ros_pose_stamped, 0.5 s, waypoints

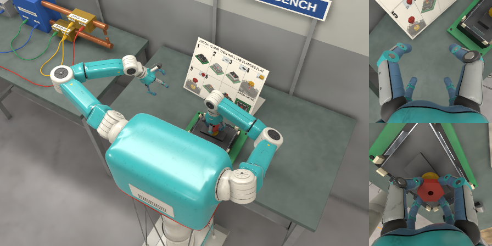R 389 -2 107, 2 -1 -100, 12 -99 1, 42, tips 0 -28 122, 28 0 122, 0 28 122, -28 0 122. L 425 322 218, 44 -35 -83, -15 -94 31, 94, tips 0 53 124, 54 0 123, 0 -54 123, -54 0 123. Base. Camera -478 -401 1522, 48 31 -82, 50 -87 -4
right_pose: {position: {x: 0.3892, y: -0.0016, z: 0.1070}, orientation: {x: 0.998, y: 0.060, z: 0.008, w: 0.004}}
right_gripper: {position: 0.0421}
right_thumb: {thumb_x: 0.0000, thumb_y: -0.0276, thumb_z: 0.1225}
right_index: {index_x: 0.0278, index_y: 0.0000, index_z: 0.1220}
right_middle: {middle_x: 0.0000, middle_y: 0.0279, middle_z: 0.1223}
right_ring: {ring_x: -0.0278, ring_y: 0.0000, ring_z: 0.1222}
left_pose: {position: {x: 0.4251, y: 0.3224, z: 0.2176}, orientation: {x: 0.956, y: -0.035, z: 0.235, w: 0.172}}
left_gripper: {position: 0.0939}
left_thumb: {thumb_x: 0.0000, thumb_y: 0.0534, thumb_z: 0.1236}
left_index: {index_x: 0.0539, index_y: 0.0000, index_z: 0.1230}
left_middle: {middle_x: 0.0000, middle_y: -0.0539, middle_z: 0.1232}
left_ring: {ring_x: -0.0537, ring_y: 0.0000, ring_z: 0.1228}
base: {forward: 0.0000, left: 0.0000, turn_left: 0.000}

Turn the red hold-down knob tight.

right_pose: {position: {x: 0.3893, y: -0.0013, z: 0.1068}, orientation: {x: 0.998, y: 0.059, z: 0.007, w: 0.003}}
right_gripper: {position: 0.0270}
right_thumb: {thumb_x: 0.0000, thumb_y: -0.0171, thumb_z: 0.1179}
right_index: {index_x: 0.0124, index_y: -0.0005, index_z: 0.1155}
right_middle: {middle_x: -0.0005, middle_y: 0.0123, middle_z: 0.1157}
right_ring: {ring_x: -0.0121, ring_y: -0.0005, ring_z: 0.1157}
left_pose: {position: {x: 0.4248, y: 0.3228, z: 0.2174}, orientation: {x: 0.956, y: -0.035, z: 0.235, w: 0.172}}
left_gripper: {position: 0.0941}
left_thumb: {thumb_x: 0.0000, thumb_y: 0.0533, thumb_z: 0.1236}
left_index: {index_x: 0.0537, index_y: 0.0000, index_z: 0.1229}
left_middle: {middle_x: 0.0000, middle_y: -0.0538, middle_z: 0.1233}
left_ring: {ring_x: -0.0539, ring_y: 0.0000, ring_z: 0.1229}
